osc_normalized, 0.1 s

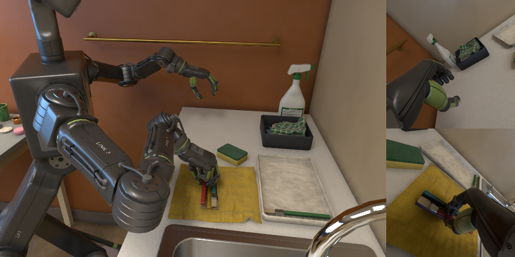R 399 -246 942, 6 -2 -100, 92 -37 6, 9, tips 15 36 124, 24 60 125, 6 60 125, -10 42 58, -22 41 52. L 543 139 1067, 33 -10 -94, -89 29 -35, 41, tips 15 -19 124, 21 -75 125, 4 -75 125, -13 -76 122, -28 -77 109. Base. Camera 156 -904 1483, 27 85 -46, 95 -30 0

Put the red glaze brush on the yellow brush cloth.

[0.001, 0.000, -0.009, 0.000, 0.000, 0.000, 1.00, 0.000, 0.000, 0.000, 0.000, 0.000, 0.000, 0.000, 0.000, 0.000, 0.000, 0.000, 0.000, 0.000, 0.000, 0.000, 0.000, 0.000, 0.000, 0.000, 0.000, 0.000, 0.15, 0.000, 0.000, 0.000, 0.000, 0.000, 0.000, 0.000, 0.000, 0.000, 0.000, 0.000, 0.000, 0.000, 0.000, 0.000, 0.000, 0.000, 0.000]
